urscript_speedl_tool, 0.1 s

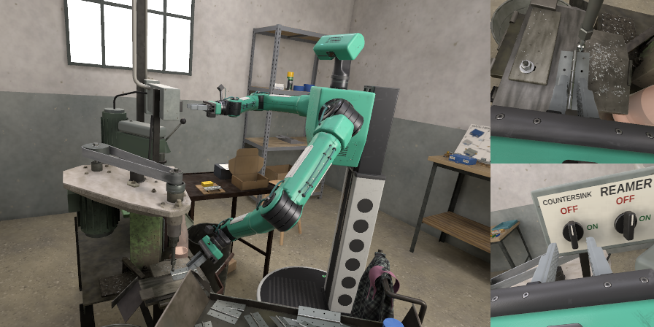R -225 152 1378, -88 1 -47, -47 -1 88, 40. L -143 722 1028, -69 62 -37, -48 -1 88, 14. Base. Camera 836, 3 27 96, 100 -9 0

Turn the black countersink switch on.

speedl(in_tool([0.000, 0.003, 0.105, 0.00, 0.00, 0.00]), a=5) # right
rq_move(163) # right
speedl(in_tool([0.001, -0.037, 0.007, 0.00, 0.00, 0.00]), a=5) # left
rq_move(222) # left
set_base([0.000, 0.000, 0.00])
